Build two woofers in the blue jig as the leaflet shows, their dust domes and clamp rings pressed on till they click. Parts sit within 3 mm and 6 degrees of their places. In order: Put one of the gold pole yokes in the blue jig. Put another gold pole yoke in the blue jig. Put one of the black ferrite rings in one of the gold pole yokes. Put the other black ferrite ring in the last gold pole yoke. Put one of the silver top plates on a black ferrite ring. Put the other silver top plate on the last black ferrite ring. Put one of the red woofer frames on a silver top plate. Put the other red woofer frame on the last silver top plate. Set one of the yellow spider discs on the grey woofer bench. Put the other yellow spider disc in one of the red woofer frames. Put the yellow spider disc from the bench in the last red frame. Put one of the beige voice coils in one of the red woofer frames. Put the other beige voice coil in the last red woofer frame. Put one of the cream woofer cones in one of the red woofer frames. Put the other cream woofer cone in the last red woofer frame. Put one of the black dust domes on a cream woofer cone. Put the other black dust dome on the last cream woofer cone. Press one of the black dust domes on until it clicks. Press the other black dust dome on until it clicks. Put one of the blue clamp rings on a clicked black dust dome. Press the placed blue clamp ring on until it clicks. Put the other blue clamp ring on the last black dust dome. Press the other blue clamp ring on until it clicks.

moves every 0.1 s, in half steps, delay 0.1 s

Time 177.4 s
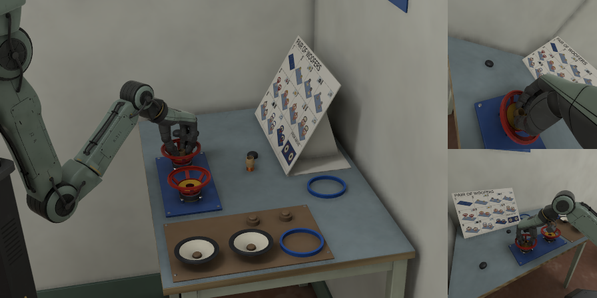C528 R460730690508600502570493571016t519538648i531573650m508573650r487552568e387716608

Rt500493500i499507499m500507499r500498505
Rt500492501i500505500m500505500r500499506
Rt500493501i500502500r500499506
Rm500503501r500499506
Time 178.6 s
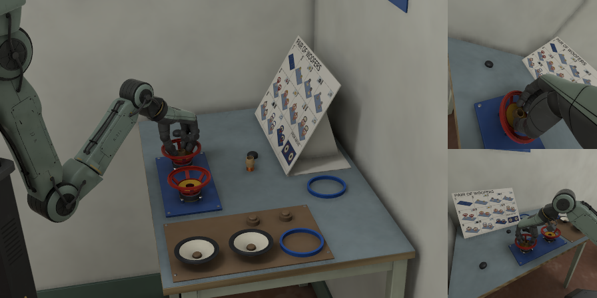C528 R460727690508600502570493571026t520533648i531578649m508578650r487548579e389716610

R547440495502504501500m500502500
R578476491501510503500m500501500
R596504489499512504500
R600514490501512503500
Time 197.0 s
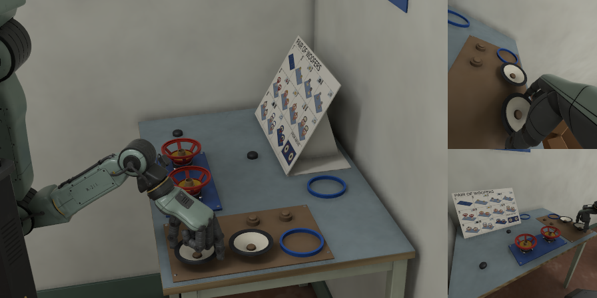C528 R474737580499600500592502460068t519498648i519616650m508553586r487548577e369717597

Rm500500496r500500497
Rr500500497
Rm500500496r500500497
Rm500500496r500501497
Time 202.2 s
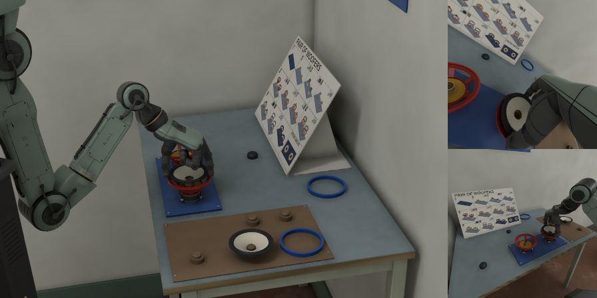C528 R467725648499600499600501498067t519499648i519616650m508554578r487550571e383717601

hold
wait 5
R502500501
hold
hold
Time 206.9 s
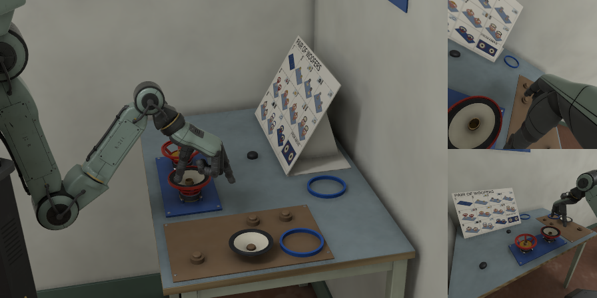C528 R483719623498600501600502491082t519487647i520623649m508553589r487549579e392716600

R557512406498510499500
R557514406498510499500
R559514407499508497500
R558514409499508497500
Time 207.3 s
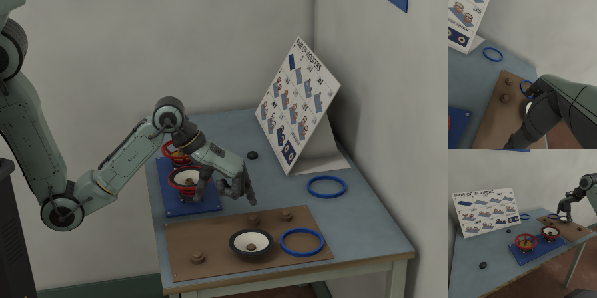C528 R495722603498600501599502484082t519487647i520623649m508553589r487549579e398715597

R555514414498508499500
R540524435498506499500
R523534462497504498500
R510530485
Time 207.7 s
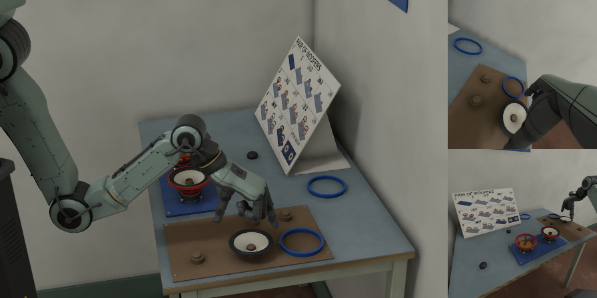C528 R505726586498600501598502480082t519487647i520623649m508553589r487549579e403714593

R503520499498502499500
R499512502
hold
hold
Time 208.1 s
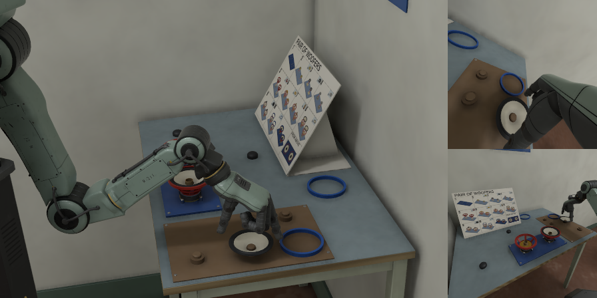C528 R506730585498600500598502479082t519487647i520623649m508553589r487549579e402714594

hold
hold
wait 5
R502508501500504500500
R502516501500508500500
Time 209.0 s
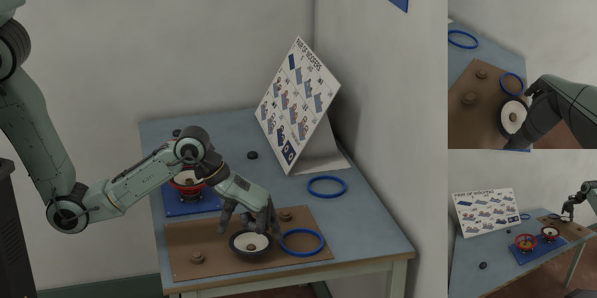C528 R506731585499600500597501478082t519487647i520623649m508553589r487549579e401715594

R500524500500508500500
R500526500
R500520500
R500514500
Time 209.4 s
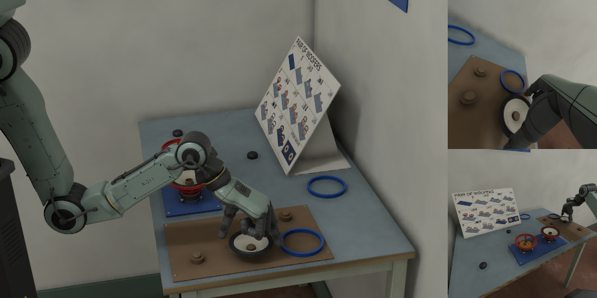C528 R506736585498600500597502474082t519487647i520623649m508553589r487549579e399715594

R500508500
hold
hold
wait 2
Rt500506501i499498500
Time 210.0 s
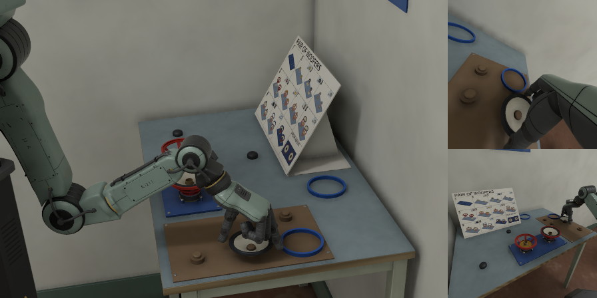C528 R506737585499600500597501474082t519487647i520623649m508553589r487549579e399715594

Rt500509501i499495501
Rt500511501i500493501
Rt500511500i500499500
Rt500504501i500501500
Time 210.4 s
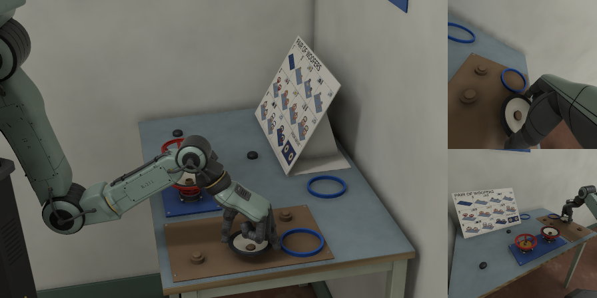C528 R506737585499600500597501474070t519495648i520617651m508553589r487549579e399715594

Rt500506502i500499500m500500496r500500497
Rt500504502i500497501
Rt500506501i500494501m500500496r500500496
Rm500500496r500500497
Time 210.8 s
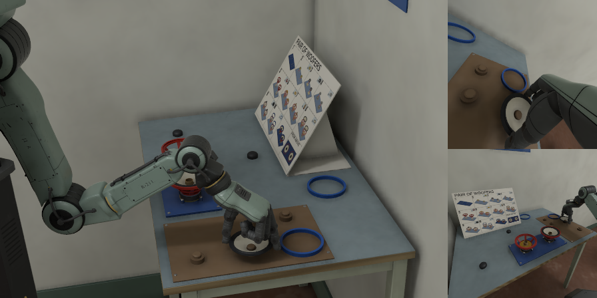C528 R506737585499600500597501474070t519496649i519617651m508553585r487549576e399715594

Rr500500497
Rm500500496r500500497
Rm500500496r500501497
hold
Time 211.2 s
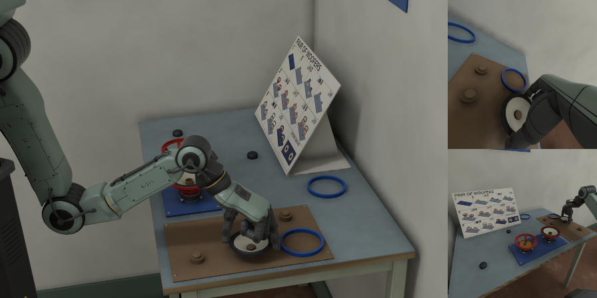C528 R506737585499600500597501474070t519496649i519617651m508553580r487549572e399715594

hold
Rr500501499
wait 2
R500490500
R499474502
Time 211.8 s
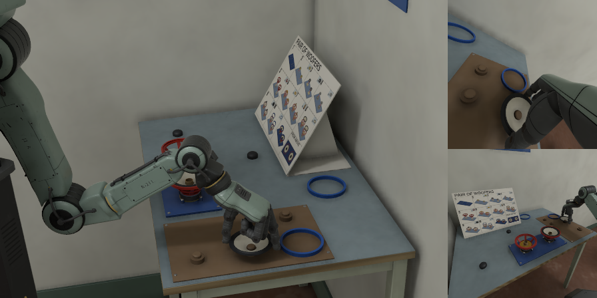C528 R506735585499600500597501474070t519496649i519617651m508553579r487551571e399715594

R499450502
R496432509
R485440538500496500500
R469460568500490500500
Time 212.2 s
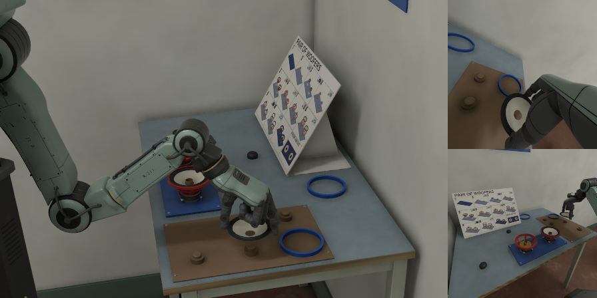C528 R505724589499600500597501475070t519496649i519617651m508553579r487551571e403714595

R462476587500488500500
R458488592502488501500
R457494594502488501500
R459494595502488501500
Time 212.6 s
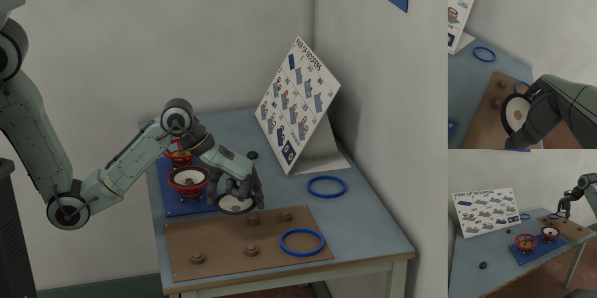C528 R496720609500600500599500484070t519496649i519617651m508553579r487551571e398715599

R459496595501488503500
R459494595502488501500
R459494595502488501500
R458494592502488501500
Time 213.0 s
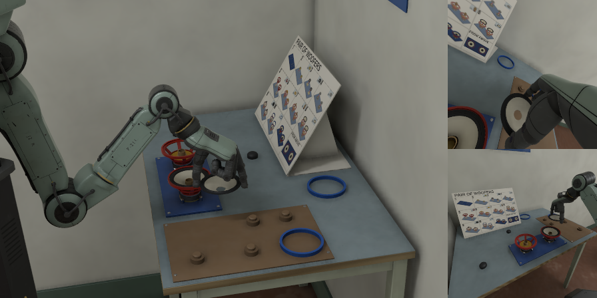C528 R487719630499600499600501493070t519496649i519617651m508553579r487551571e395716603

R458494592502488501500
R459494595502488501500
R459494595502488501500
R460494593502488501500
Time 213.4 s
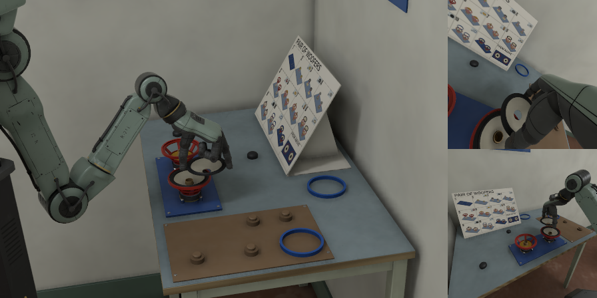C528 R477718651499600499600501502070t519496649i519617651m508553579r487551571e394715608

R460492593502488501500
R460492593502488501500
R458494592502488501500
R460494593502488501500
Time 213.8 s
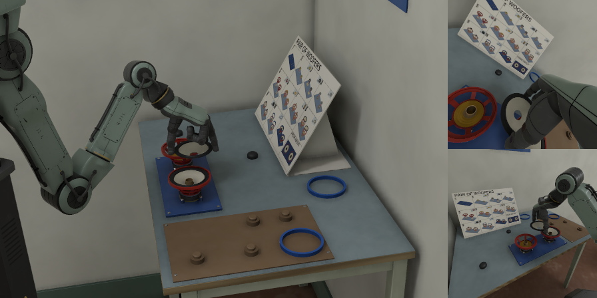C528 R468716671499600500599501511070t519496649i519617651m508553579r487551571e395714615

R461494592500488500500
R463496586502490501500
R473512559502492501500
R486528529
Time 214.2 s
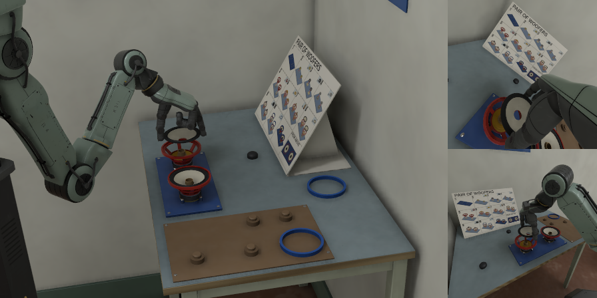C528 R460717690499600499598501518070t519496649i519617651m508553579r487551571e395712623

R496526509
R499518502t501505501i500495501
R500510500
hold
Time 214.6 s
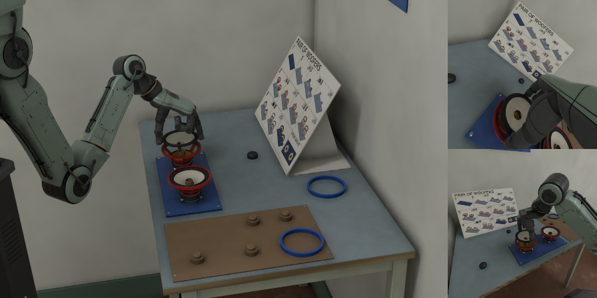C528 R460721690499600500598501519070t520496649i519616651m508553579r487551571e393713622

hold
hold
hold
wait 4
R501510498
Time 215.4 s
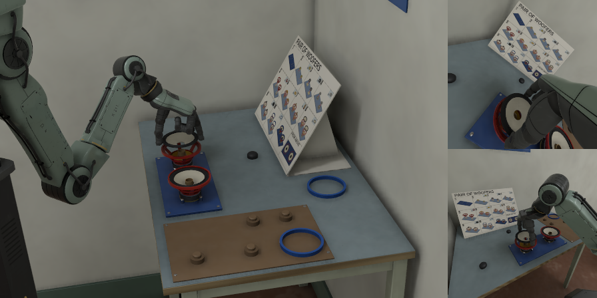C528 R460721690499600500598501518070t520496649i519616651m508553579r487551571e393713622

R501520498
R500520500
R500512500
hold
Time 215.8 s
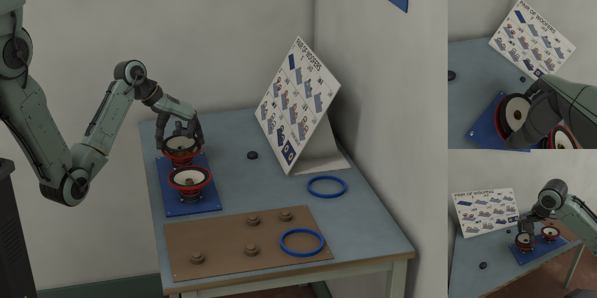C528 R460725690499600500598501518070t520496649i519617651m508553579r487551571e392714620

R500502500
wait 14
Rt499502500i500498500
Rt500501500i500499500
Rt500499500i500501500
R499500497
Rt500499500i500501500
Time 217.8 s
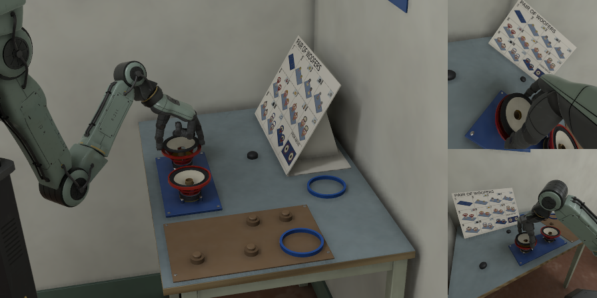C528 R460725690499600500598501518072t520495649i519618650m508553579r487551571e392714619

R500500500t500499500
Rt500495500i500504499m500500501
Rt500493499i500506498m500499505r500499504
Rm500500507r500499506
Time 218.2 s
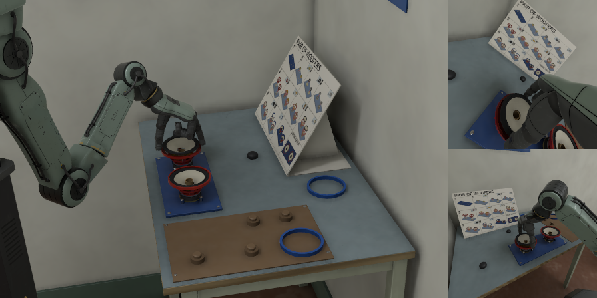C528 R460725690499600500598501518080t520489648i519623649m508552581r487550571e392714619

Rm500500507r500499506
Rm500500505r500499505
Rm500500503
Rm500500502
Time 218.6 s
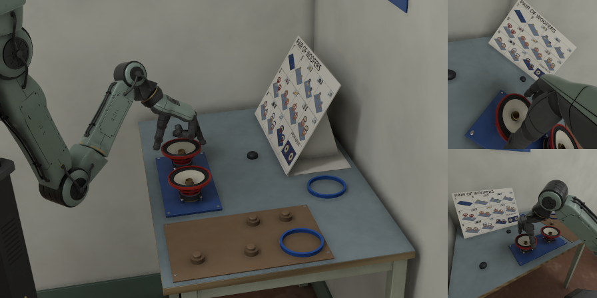C528 R460725690499600500598501518080t520487648i519621650m508552588r487549578e392714620

Rr500500501
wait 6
R500480500t500503501i500497500
R499462504500498500500t500506501i500494500
R496464531500492500500t500509501i500492500
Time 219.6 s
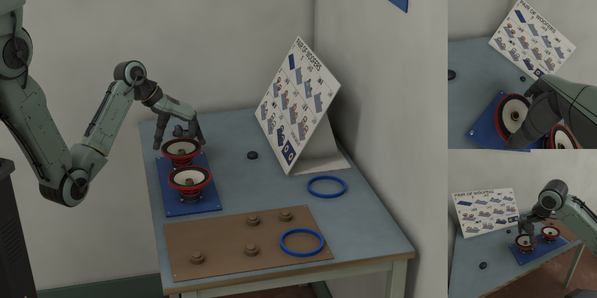C528 R460722690499600500598501519077t520488648i519617651m508552589r487549580e393713621

R494480560500484500500t500511500i500494499
R490502584500478500500t500511500i500493499
R490518599501474498500t500511500i500492500
R490524602502474497500t500510500i500490496
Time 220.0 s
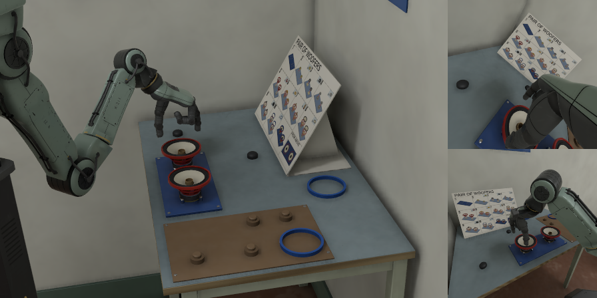C528 R458719705499600499595501531059t520502649i519607650m508552589r487549580e396710631

R489524600502474497500t500509496i500489490
R488524602504472498500t500510489i501490485
R489524603504472498500t501510484i502491485
R488526602504474498500i501497492
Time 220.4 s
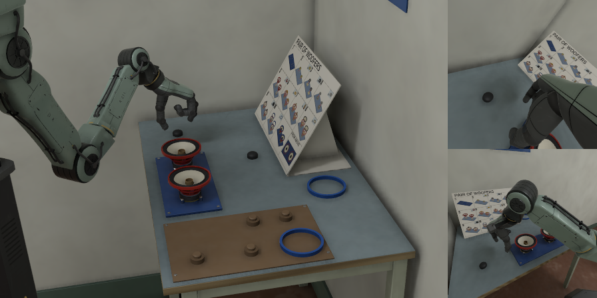C528 R456725727501600500586499550037t520516642i521592637m508552589r487549580e398705640

R489526593504476498500t501505490i501497496
R493532565503482499500t501504496i500501500
R496536531503490499500t501506498i501495499m500500499r500500499
R499532509t500500499i500500499m500500501r499500500
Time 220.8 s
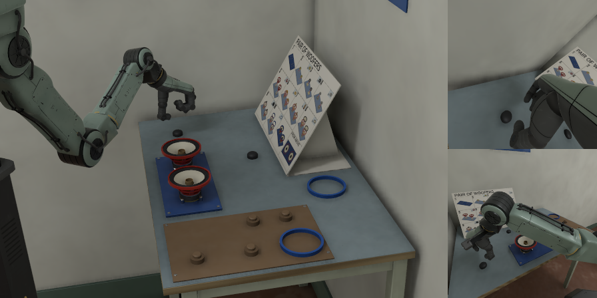C528 R454731744502600500578499563029t522523630i522589631m508552589r487549580e399701647

R500520500t500501499i500498499r500500501
R500510500t501506498i501494498m500500499r500500499
Rt500499500i500499500m500501500r501500500
Rt500501500i500499500
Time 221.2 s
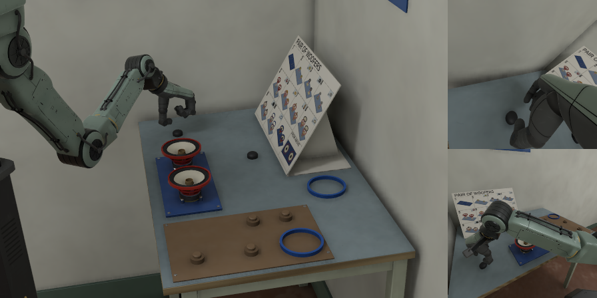C528 R454735745502600501577497564021t522528628i523584630m508552589r487549579e399702646

Rt500498501i499503501m500500501r500500501
Ri500502500
Rt500499500
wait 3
R501518498500496500500
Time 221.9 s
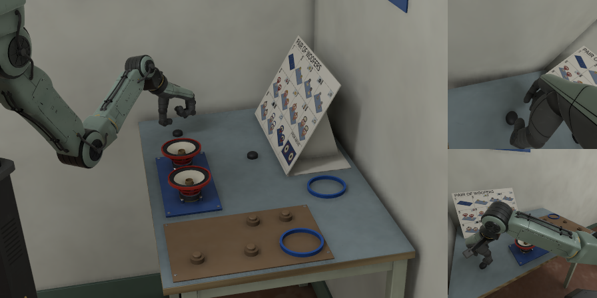C528 R454735745502600501577497563025t522526629i522587630m508553590r487549580e399702646

R500536500500494500500
R500542500500494500500
R500538500500494500500
R500532500
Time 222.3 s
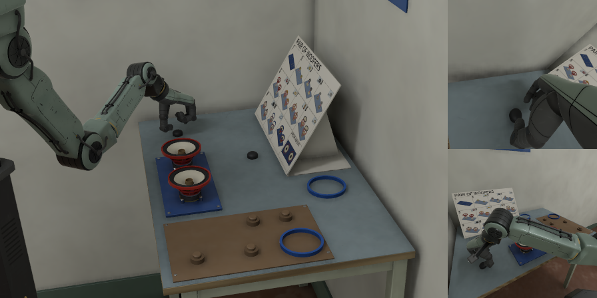C528 R454742745502600501574497567025t522526629i522587630m508553590r487549580e399703644

R500522500
hold
hold
hold
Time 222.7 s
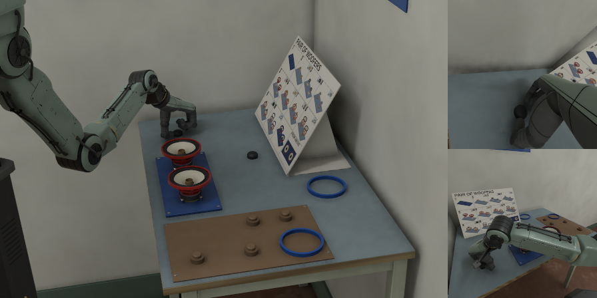C528 R454746745502600501574497567025t522526629i522587630m508553590r487549580e398703643

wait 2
Rt500504500i500497500
Rt500507500i500493501
Rt500510500i501491501
Rt500509500i501490500
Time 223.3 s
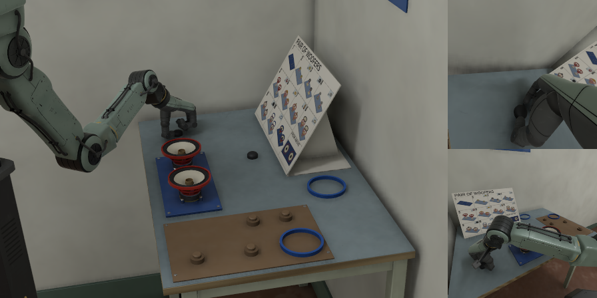C528 R454746745502600501574497567016t522532629i523581631m508553590r487549580e398703643

Rt500507500i501494500
Rt500495499i500498498m500500499r500500499
Rt501496498m500500497r500500497
Rm500500496r500500496
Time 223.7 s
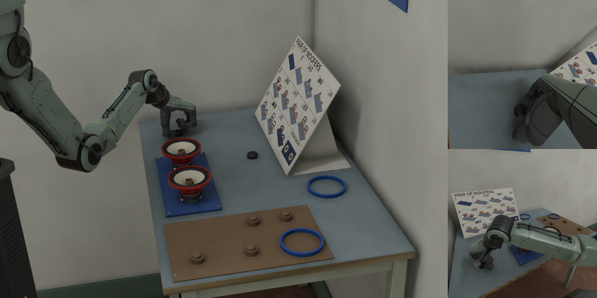C528 R454746745502600501574497567016t522531629i523578630m508552589r487549579e398703643

Rt500501500i500496500m500500496
Rt500502500m500500496r500500497
Rr500501497
hold
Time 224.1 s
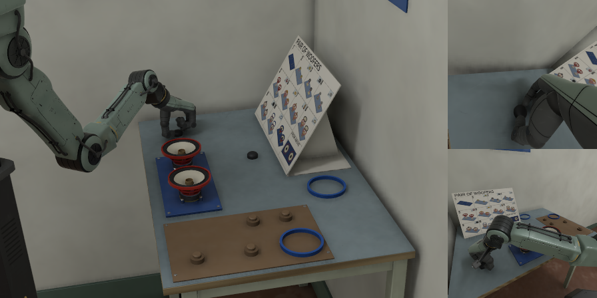C528 R454746745502600501574497567014t522531629i523576631m508553583r487549574e398703643

R500502500m500500499
hold
R500500500
R500492500
R501478498
